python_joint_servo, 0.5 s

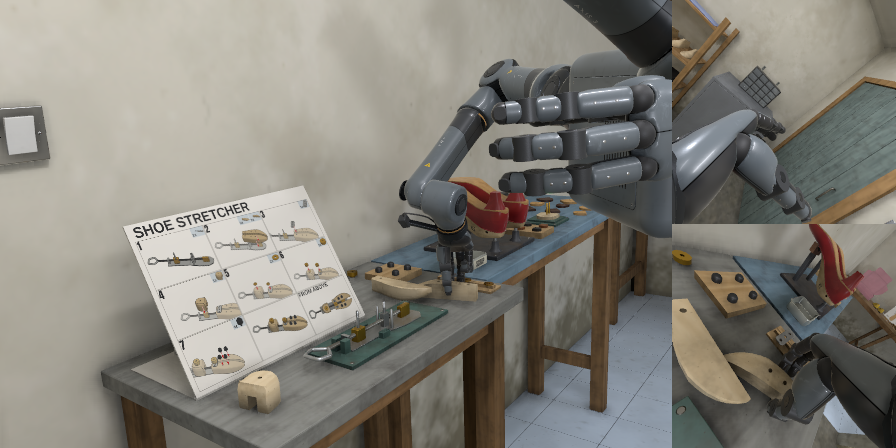R joints 23 99 -59 127 -117 85 -20, 273 -393 29, 2 8 -100, -42 -91 -8, 45, tips 17 16 124, 26 78 125, 6 78 125, -13 40 66. L joints 132 20 108 144 -45 -112 -35, 375 424 429, 88 -48 -6, -48 -88 1, 96, tips 17 13 122, 29 -106 123, 6 -107 125, -18 -107 121. Torso joints 690. Base. Camera 532 894 465, -1 -98 -22, -100 3 -6
right.servo_j([0.405, 1.726, -1.036, 2.211, -2.048, 1.488, -0.344])
right.gripper.move(0.045)
right.move_thumb(0.017, 0.016, 0.124)
right.move_index(0.026, 0.078, 0.125)
right.move_middle(0.006, 0.078, 0.125)
right.move_ring(-0.013, 0.040, 0.066)
left.servo_j([2.296, 0.346, 1.878, 2.509, -0.793, -1.949, -0.614])
left.gripper.move(0.096)
left.move_thumb(0.017, 0.013, 0.122)
left.move_index(0.029, -0.106, 0.123)
left.move_middle(0.006, -0.107, 0.125)
left.move_ring(-0.018, -0.107, 0.121)
torso.move(0.690)
base.move(0.000, 0.000, 0.000)

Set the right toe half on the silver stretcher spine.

right.servo_j([0.405, 1.727, -1.036, 2.213, -2.049, 1.488, -0.342])
right.gripper.move(0.024)
right.move_thumb(0.017, 0.028, 0.124)
right.move_index(0.025, 0.065, 0.125)
right.move_middle(0.006, 0.066, 0.125)
right.move_ring(-0.013, 0.040, 0.067)
left.servo_j([2.295, 0.347, 1.878, 2.508, -0.792, -1.950, -0.615])
